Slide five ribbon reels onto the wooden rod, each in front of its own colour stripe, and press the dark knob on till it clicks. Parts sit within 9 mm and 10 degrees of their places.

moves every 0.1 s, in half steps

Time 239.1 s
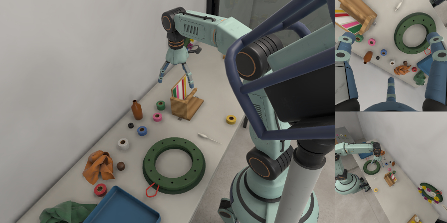C544 R502641447500600501464500407142t500418647i571541647m429541647e554580378

hold
hold
B500497499
B500494499
B500491498
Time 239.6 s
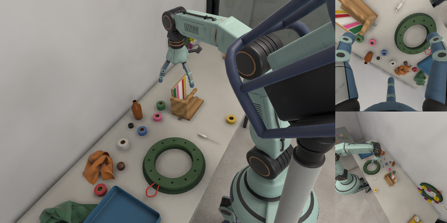C544 R503641449500600501464501407142t500418647i571541647m429541647e555580379

B500489497
B501486497
B501483496
B500481495
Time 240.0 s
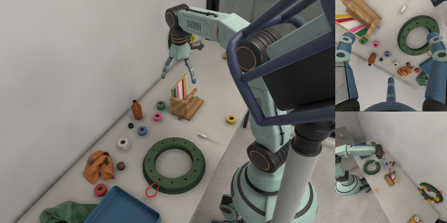C544 R506641456500600501463500407142t500418647i571541647m429541647e557580385

B500478495
B501476495
B501474494
B501472493
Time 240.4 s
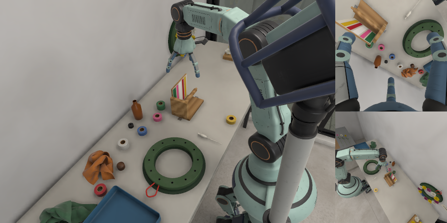C544 R511641468500600501462500408142t500418647i571541647m429541647e561580395

B500470493
B500469493
B501467492
B501466492
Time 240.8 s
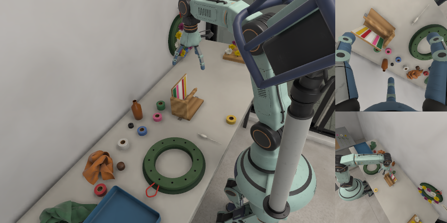C544 R519641482500600501459500409142t500418647i571541647m429541647e566580408

B501464492
B501463492
B501462491
B500462491
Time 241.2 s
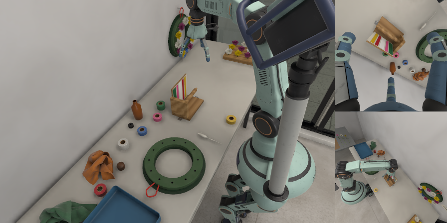C544 R526641497500600501457500410142t500418647i571541647m429541647e573580424

B500461491
B501461491
B501460490
B501461491
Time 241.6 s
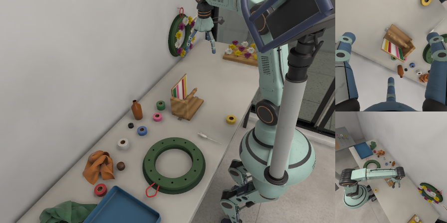C544 R536641515500600501455500411142t500418647i571541647m429541647e581580440

B501462491
B501463491
B501463491
B501464492
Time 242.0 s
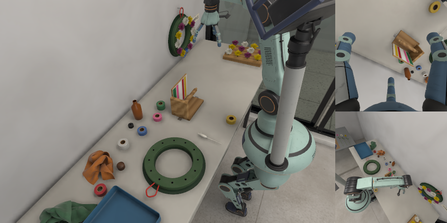C544 R547641533500600501452500412142t500418647i571541647m429541647e589580456

B500464492
B500466492
B501468492
B501470493
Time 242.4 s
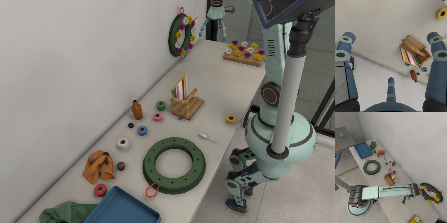C544 R557641548500600501450500413142t500418647i571541647m429541647e596580469

B501472494
B500474494
B500475494
B501478495
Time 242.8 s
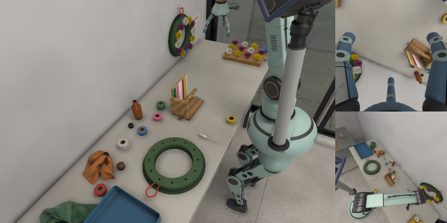C544 R564641559500600501448500414142t500418647i571541647m429541647e603580480

B501481495
B500483496
B500485497
B500488497
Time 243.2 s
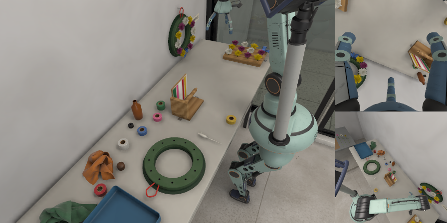C544 R569641566500600501447500415142t500418647i571541647m429541647e607580487

B500491498
B501494499
B501497499
hold
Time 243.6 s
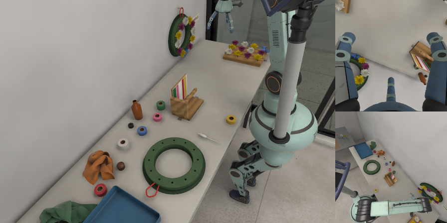C544 R570641568500600501447500415142t500418647i571541647m429541647e608580490

hold
hold
hold
hold
R487504496t500511500i491495500m509495500
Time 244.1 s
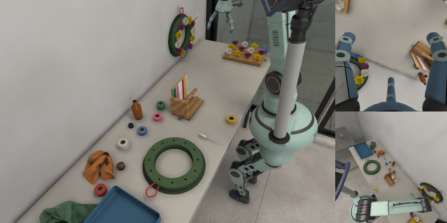C544 R570641568500600501447500415142t500418647i571541647m429541647e608580489

R472506492500502500500t500512500i490494500m510494500
R447512485500508500500t500511500i490495500m510495500
R426520479500516500500t500507499i491495499m509495499
R416524475503524500500t500506500i491495500m509495500
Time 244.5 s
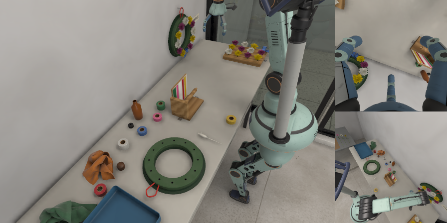C544 R559644565500600501442501419121t500431647i559534647m441534647e605581491

R415526473503532500500t500505500i491494500m509494500
R415526470501536501500t500506500i490494500m510494500
R416528472501536501500t500507500i490494500m510494500
R419528472501538501500t500508500i490494500m510495500
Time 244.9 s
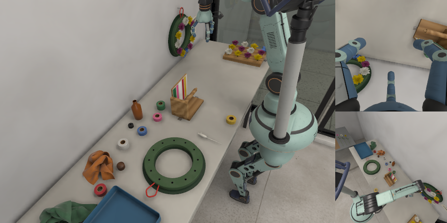C544 R540649559501600502423502437098t500439647i547527647m453527647e598584493

R417530468501538501500t500508500i496498500m504498500
R420532467503536503500t500508500i496498500m504498500
R423534467503536503500t500508500i497498500m503498500
R422536466501538501500t500508500
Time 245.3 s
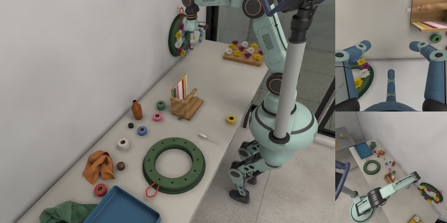C544 R522657552501600504408502461083t500448647i542524647m458524647e589588494

R424536466501538501500t500507500i487492498m513492498
R424540463501538501500t500504500i499499500m501499500
R427542460501536501500t500512498i485492497m515492497
R430544460501536501500t500500499i505503501m495503501
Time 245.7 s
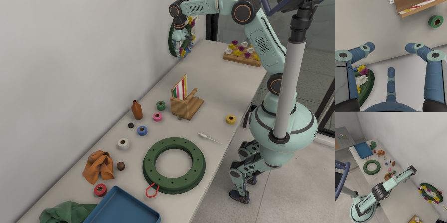C544 R506665544502600505401503489067t500456647i535520646m465520646e578594495

R431546459501538501500t500498500
R436548457501536501500
R437552456503538500500m496502500
R440554453503538500500
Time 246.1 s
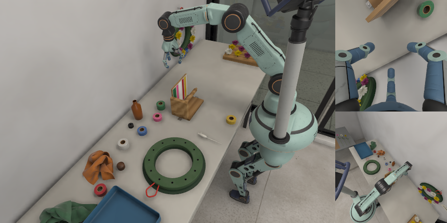C544 R491676534504600506402503518074t500455646i539522647m461522647e567603494

R444556452503536503500
R450558451503536503500
R454560453501538501500
R457564450501538501500
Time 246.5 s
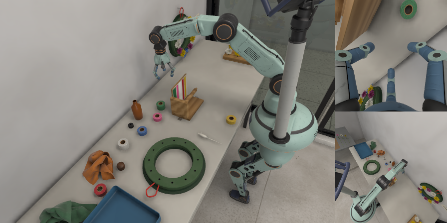C544 R479689523505600506411502545075t500455647i539522647m461523647e557612492

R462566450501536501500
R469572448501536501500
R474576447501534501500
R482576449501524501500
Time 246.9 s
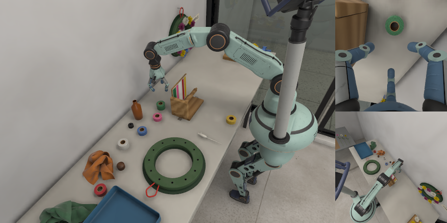C544 R472705512506600506426501568075t500455647i539522647m461523647e549620487

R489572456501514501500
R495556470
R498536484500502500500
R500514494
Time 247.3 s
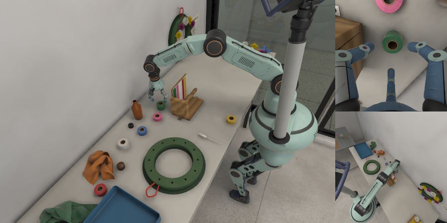C544 R470717505506600506431500572075t500455647i539522647m461523647e546625485

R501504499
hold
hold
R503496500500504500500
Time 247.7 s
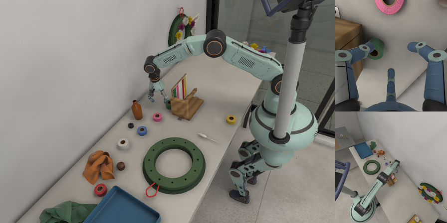C544 R470718505506600506431500573075t500455647i539522647m461523647e546625485

R503494500499510499500
R504492499500518497500
R506490500500526494500
R506490500500530494500
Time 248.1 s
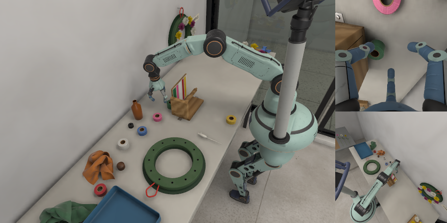C544 R472716505509599505441501581075t500455647i539522647m461523647e546625485

R507490501501534493500
R508490500501534493500
R508490500500534494500
R510490501498536493500
